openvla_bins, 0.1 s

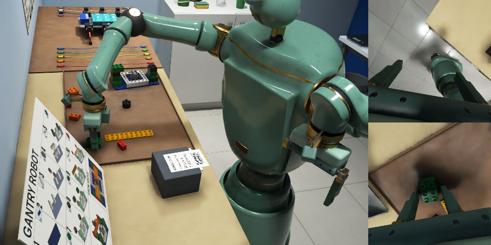R -281 56 1137, -9 83 56, -6 -56 82, 48. L 263 132 780, -9 82 57, -65 -48 59, 110. Base. Camera 1563, 9 -82 -57

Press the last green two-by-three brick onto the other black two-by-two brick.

128 128 128 128 128 128 18 128 128 128 128 128 128 255 128 128 128
